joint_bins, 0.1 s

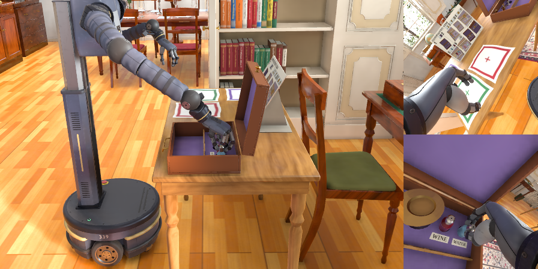R joints 65 63 -100 50 123 -21 -21, 580 -596 85, 4 6 -100, 98 -17 3, 14, tips 14 30 124, 23 55 125, 6 63 126, -10 43 56, -22 42 51. L joints -27 47 17 144 54 -73 0, 331 268 205, 0 0 -100, -86 51 0, 52, tips 15 -13 125, 23 -81 126, 6 -80 125, -10 -40 66, -22 -39 59. Torso joints 769. Base. Camera 500 -2034 742, 0 92 -39, 100 -1 -2

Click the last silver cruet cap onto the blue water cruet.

128 128 128 128 128 128 128 85 129 123 128 129 138 128 128 133 127 128 126 130 129 126 130 128 128 128 128 128 128 128 138 128 128 128 128 128 128 128 128 128 128 128 128 128 128 128 128 128 128 128
